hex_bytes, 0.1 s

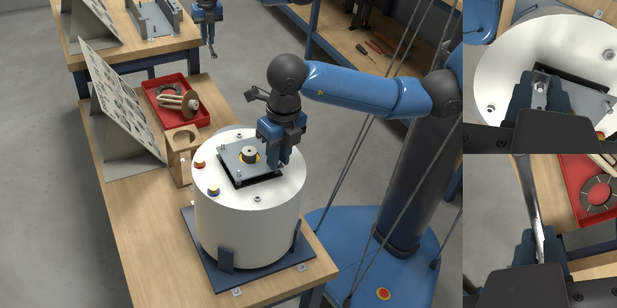R -72 761 1352, 0 100 0, -97 1 -25, 13. L 109 686 697, 1 100 0, -84 1 -54, 21. Base. Camera 1691, 1 69 72, 100 -1 0

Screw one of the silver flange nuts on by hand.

800800800800800800FFB8008008008038057A0FFF800800800
